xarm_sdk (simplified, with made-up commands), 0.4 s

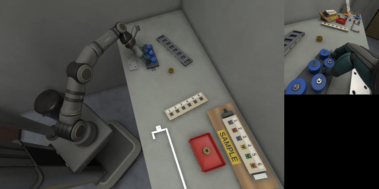R 609 3 831, 45 -28 -85, -54 -84 -1, 26, tips 14 19 105, 18 57 106, 3 58 105. Base. Camera 211 -415 1536, 25 36 -90, 66 -75 -12
arm.set_servo_cartesian([609.4, 3.4, 831.0, -179.6, -32.1, -32.8])
arm.set_gripper_position(271)
arm.move_thumb(13.7, 19.1, 104.7)
arm.move_index(17.7, 57.0, 106.1)
arm.move_middle(3.4, 57.7, 105.2)
base.move(0.0, 0.0, 0.0)

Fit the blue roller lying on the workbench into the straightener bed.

arm.set_servo_cartesian([610.2, 4.2, 829.7, -179.6, -32.1, -32.8])
arm.set_gripper_position(388)
arm.move_thumb(12.7, 13.7, 104.6)
arm.move_index(17.8, 65.4, 105.2)
arm.move_middle(3.6, 65.9, 104.9)
base.move(-0.1, 0.0, 0.0)
